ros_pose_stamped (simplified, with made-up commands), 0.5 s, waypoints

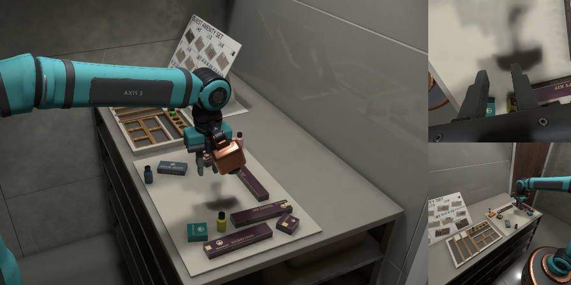R 566 123 111, 0 1 -100, 100 0 0, 28. Camera 311 -718 744, 26 81 -53, 95 -31 1
pose: {position: {x: 0.5662, y: 0.1227, z: 0.1105}, orientation: {x: -0.708, y: -0.706, z: -0.002, w: 0.005}}
gripper: {position: 0.0282}

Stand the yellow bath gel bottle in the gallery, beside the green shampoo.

pose: {position: {x: 0.5645, y: 0.0058, z: 0.0975}, orientation: {x: -0.752, y: -0.659, z: -0.001, w: 0.000}}
